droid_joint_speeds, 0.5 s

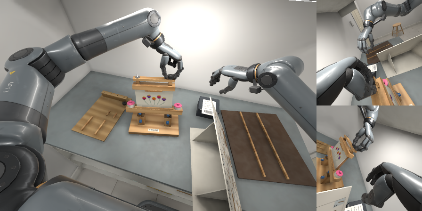R joints 41 52 -32 108 73 -57 -5, 625 -96 297, 15 21 -97, 58 77 26, 34, tips 17 22 123, 26 72 125, 6 73 125, -15 72 121. L joints 72 59 -55 90 111 -71 -23, 607 112 326, -18 -4 -98, -36 93 2, 22, tips 19 -27 123, 25 -65 124, 6 -67 125, -13 -42 57. Torso joints 692. Base. Head 17 49. Camera 125 22 684, 63 19 -75, 29 -96 0

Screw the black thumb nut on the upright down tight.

[0.00, 0.00, 0.00, 0.00, 0.00, 0.00, 0.00, 0.64, 0.000, 0.000, 0.000, 0.000, 0.000, 0.000, 0.000, 0.000, 0.000, 0.000, 0.000, 0.000, 0.15, 0.22, -0.35, 0.60, -0.96, 0.20, 2.03, 0.73, -0.004, 0.005, 0.000, 0.001, -0.011, 0.001, 0.000, 0.005, 0.000, 0.000, 0.003, 0.021, -0.001, 0.000, 0.000, 0.000, 0.00, 0.00]
